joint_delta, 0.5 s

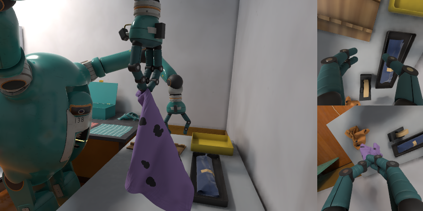R joints 128 76 -99 83 118 -99 -34, 474 -321 388, -1 0 -100, 43 90 0, 0, tips 0 -4 145, 12 -1 144, -12 7 147. L joints 116 49 -116 89 -68 57 52, 532 155 140, 10 0 -100, 100 0 10, 58, tips 0 38 146, 12 -37 147, -12 -37 147. Torso joints 478. Base. Camera 580 -788 420, -15 98 -17, 99 16 5

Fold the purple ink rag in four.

R500499500499500500499500t500515492i500494497m500486493 L500499500499500500499501t500500500i500500500m500500500
